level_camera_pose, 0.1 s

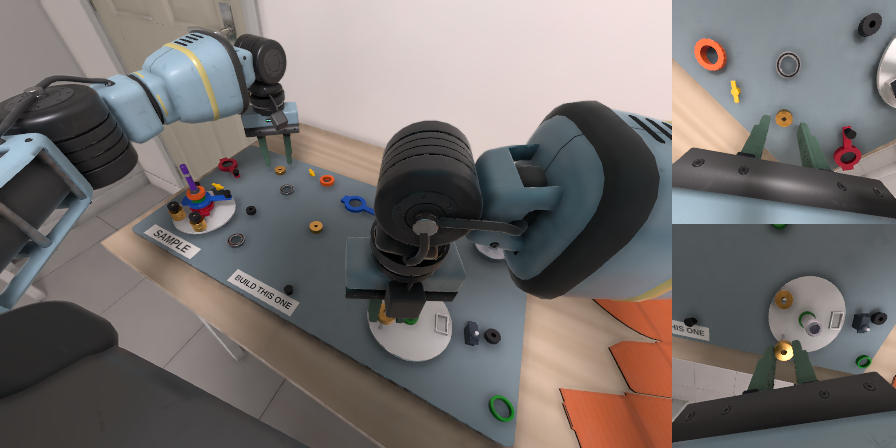R 66 335 156, 0 100 -1, 100 0 -3, 23. L -136 363 547, 0 100 1, -98 0 -18, 39. Base. Head 22 47. Camera 411, 0 73 68, 100 0 0
R516584289500600499600500497023 L466591387500600501402500482039 B500500500 E500500

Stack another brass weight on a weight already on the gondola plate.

R516584289500600499600500497018 E499500
